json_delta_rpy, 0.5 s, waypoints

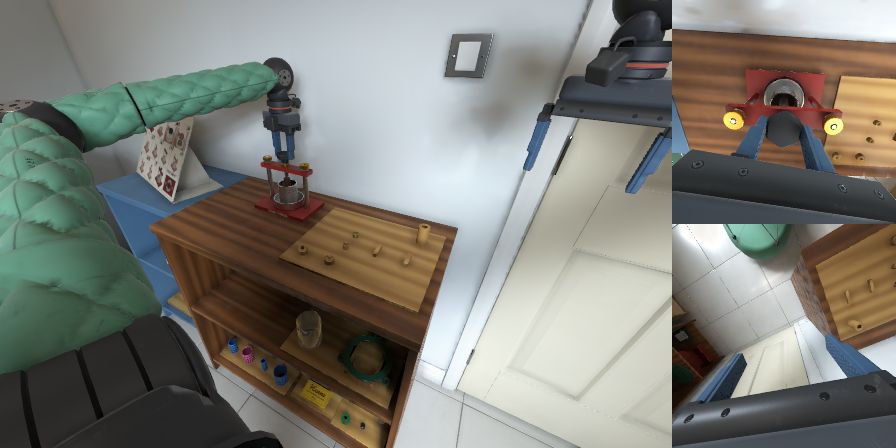R 639 62 1110, 0 0 -100, 0 100 0, 110. L 627 739 988, -1 0 -100, 7 -100 0, 46. Camera 127 66 1261, 62 57 -54, 68 -74 0

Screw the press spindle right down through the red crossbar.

{"right": {"position": {"x": -0.3, "y": -0.2, "z": 0.1}}, "left": {"position": {"x": -0.5, "y": -0.2, "z": 0.5}, "rotation": {"roll": -0.3, "pitch": -0.4, "yaw": 43.3}, "grip": 0.52}}
